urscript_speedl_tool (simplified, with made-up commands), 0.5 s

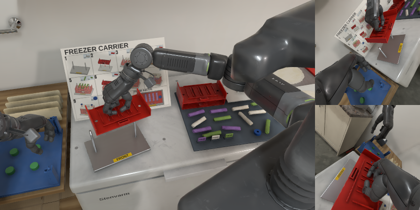R -136 618 603, -1 100 1, -91 0 -42, 3, tips 17 34 107, 18 58 108, 7 45 63, -10 42 56, -22 42 50. L -334 590 448, 0 100 0, -24 1 -97, 31, tips 15 -24 124, 23 -70 125, 6 -70 125, -10 -40 66, -21 -39 60. Base. Camera 782, 0 69 72, 100 0 0

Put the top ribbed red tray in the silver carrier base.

right: speedl(in_tool([0.009, 0.042, 0.025, 0.00, 0.00, -0.02]), a=5)
right: rq_move(255)
right: set_thumb([0.000, 0.000, 0.000])
right: set_index([0.000, 0.000, 0.000])
right: set_middle([0.000, 0.000, 0.000])
right: set_ring([0.000, 0.000, 0.000])
right: set_little([0.000, 0.000, 0.000])
left: speedl(in_tool([0.000, 0.000, 0.000, 0.00, 0.00, 0.00]), a=5)
left: rq_move(171)
left: set_thumb([0.000, 0.000, 0.000])
left: set_index([0.000, 0.000, 0.000])
left: set_middle([0.000, 0.000, 0.000])
left: set_ring([0.000, 0.000, 0.000])
left: set_little([0.000, 0.000, 0.000])
set_base([0.000, 0.000, 0.000])
